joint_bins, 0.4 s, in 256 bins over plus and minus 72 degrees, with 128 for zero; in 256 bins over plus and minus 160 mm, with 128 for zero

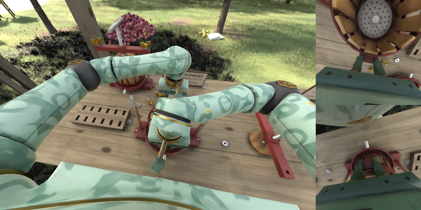R joints 83 10 -89 130 -144 122 77, 254 -2 969, 1 0 -100, 0 100 0, 28. L joints 83 11 -82 91 116 -118 -62, 455 -2 967, 0 -1 -100, -1 100 -1, 28. Torso joints 341. Base. Head 9 54. Camera 138 11 1367, 58 9 -81, 15 -99 0

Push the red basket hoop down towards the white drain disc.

127 128 127 128 127 127 128 0 128 128 128 128 128 128 128 1 128 128 128 128 128 128
